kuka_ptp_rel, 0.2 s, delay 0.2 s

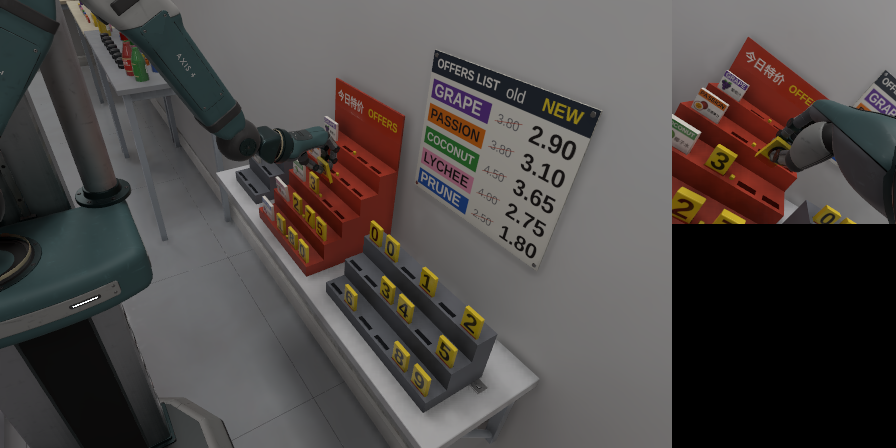R joints -96 30 121 -38 9, -22 601 225, -14 48 -87, 3 88 48, 4, tips 15 35 124, 23 53 126, 6 55 125. Torso joints 665. Base. Camera 705 174 688, -68 43 -60, 52 85 2

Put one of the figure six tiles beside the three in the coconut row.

PTP_REL {A1 0.14, A2 2.64, A3 0.20, A4 -3.89, A5 0.47}
GRIP(0.0)
